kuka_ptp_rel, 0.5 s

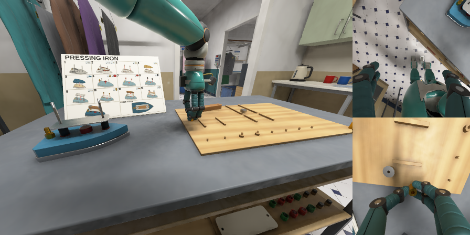R joints 110 -4 118 118 95 81 -63, 365 -411 55, 0 1 -100, -87 49 0, 5, tips 0 -11 145, 12 10 147, -12 10 146. L joints 102 64 -44 119 -62 112 -4, 338 155 308, 0 0 -100, 0 -100 0, 126, tips 0 75 145, 12 -74 147, -12 -74 147. Torso joints 466. Base. Head -52 23. Camera 165 -73 211, 57 -72 -39, -78 -62 0

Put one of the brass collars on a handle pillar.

R: PTP_REL {A1 7.36, A2 -10.04, A3 -2.82, A4 -7.05, A5 -7.23, A6 4.82, A7 18.99}
R: GRIP(0.0)
L: PTP_REL {A1 0.07, A2 -0.08, A3 -0.03, A4 -0.02, A5 0.00, A6 0.01, A7 0.08}
